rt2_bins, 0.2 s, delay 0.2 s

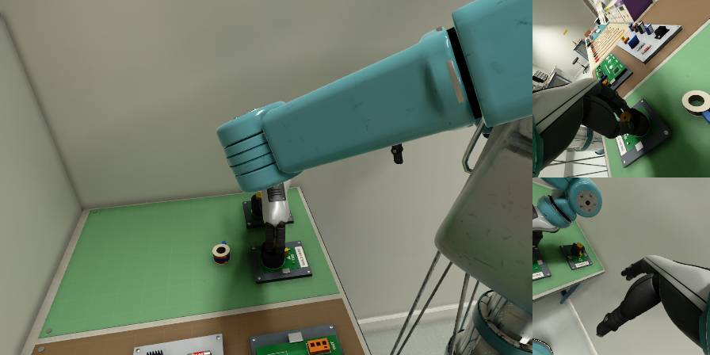R 345 26 1081, 0 0 -100, 100 0 0, 96, tips 15 -12 123, 21 106 124, 4 106 125. L 370 273 921, 0 0 -100, 91 -42 0, 16, tips 15 -29 124, 24 -59 125, 6 -60 125. Base. Camera -52 565 1434, 69 -45 -56, -56 -83 -1

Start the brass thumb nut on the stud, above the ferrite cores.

0 128 128 128 128 128 128 0 128 128 128 128 128 128 128 128 128 128 128 128 129 128 131 216 126 139 130 129 121 130 128 123 130 128 128 128
